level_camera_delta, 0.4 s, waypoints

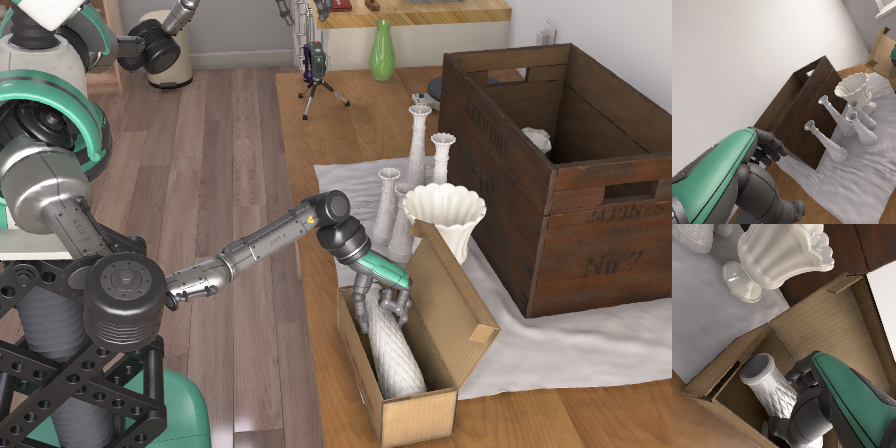R 71 779 885, -3 94 -34, 96 12 23, 25, tips 13 19 124, 15 74 125, 6 45 63, -10 43 56, -22 42 51. L -64 477 1497, 29 96 -2, -89 27 37, 63, tips 15 -8 124, 21 -85 126, 4 -86 125, -12 -86 122, -28 -88 109. Camera 858, 0 55 83, 100 0 0

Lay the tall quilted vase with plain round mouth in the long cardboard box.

R500534499499499500485t505541484i507454479m500500500r500499500l500500500 L500500500500500500501t499501500i500499500m499499500r500500500l501500500
